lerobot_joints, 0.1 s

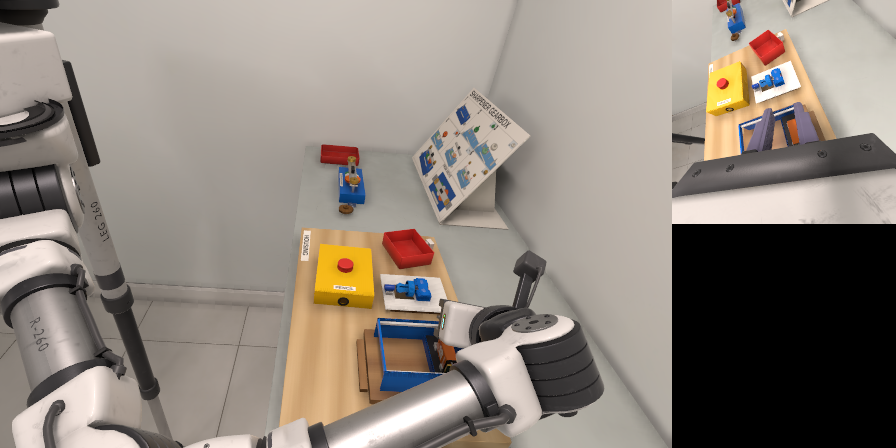R joints 37 76 -72 81 120 -83 -59, 782 179 149, -23 76 -61, 97 24 -7, 28. Torso joints 648. Base. Camera 709 -252 546, -24 80 -56, 93 34 9
{"j1.pos": 37.1, "j2.pos": 75.7, "j3.pos": -71.6, "j4.pos": 80.9, "j5.pos": 120.3, "j6.pos": -82.6, "j7.pos": -59.3, "grip.pos": 26, "t1.pos": 647.7, "forward.pos": 0.0, "left.pos": 0.0, "turn_left.pos": 0.0}

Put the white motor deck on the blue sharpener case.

{"j1.pos": 38.2, "j2.pos": 77.7, "j3.pos": -74.2, "j4.pos": 86.9, "j5.pos": 116.1, "j6.pos": -77.0, "j7.pos": -46.3, "grip.pos": 32, "t1.pos": 647.7, "forward.pos": 0.0, "left.pos": -0.3, "turn_left.pos": 0.0}
